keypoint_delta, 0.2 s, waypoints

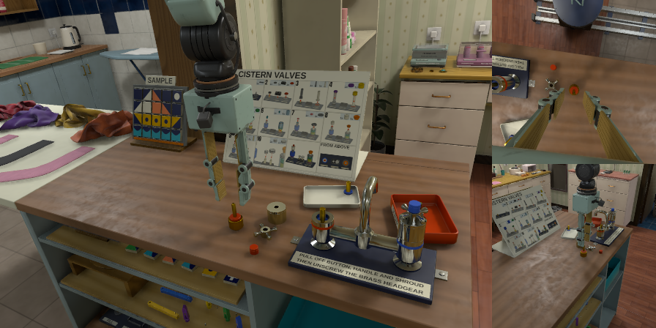R -77 435 718, 0 100 0, -89 0 46, 51. Camera 1399, -5 46 89, 99 10 0

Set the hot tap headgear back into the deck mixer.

R501503500498500500498500500
